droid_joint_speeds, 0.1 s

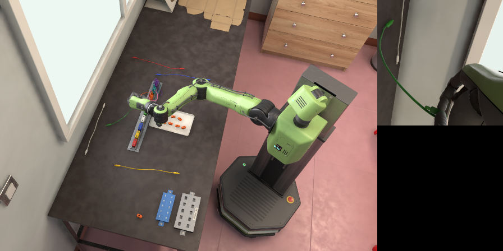R joints 12 76 93 -99 6, 353 -717 180, -62 -69 -37, 72 -69 6, 0, tips 18 38 106, 20 56 108, 7 45 63, -10 43 56. Torso joints 497. Base. Camera 1098 119 1669, -45 -30 -84, -65 76 7

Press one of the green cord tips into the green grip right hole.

[-0.60, -0.02, 0.07, -0.29, 0.46, 1.00, 0.000, 0.000, 0.000, 0.000, 0.000, 0.000, 0.000, 0.000, 0.000, 0.000, 0.000, 0.000, 0.000, 0.000, 0.000, 0.00]
